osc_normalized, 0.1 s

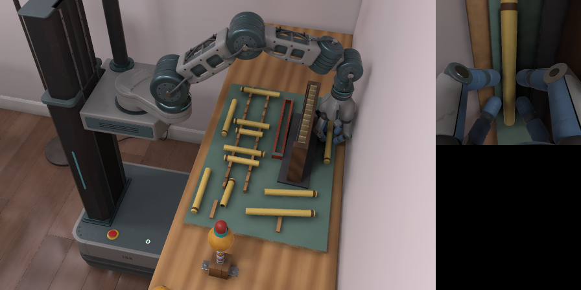R 692 -18 876, 0 0 -100, -69 72 0, 38, tips 0 -28 157, 28 0 158, 0 28 158, -28 0 157. Base. Camera 552 -1054 1877, -14 67 -73, 98 21 1

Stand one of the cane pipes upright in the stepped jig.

[0.000, 0.000, 0.000, 0.000, 0.000, 0.000, 0.53, 0.000, 0.000, 0.000, 0.000, 0.000, 0.000, 0.000, 0.000, 0.000, 0.000, 0.000, 0.000, 0.000, 0.000, 0.000]
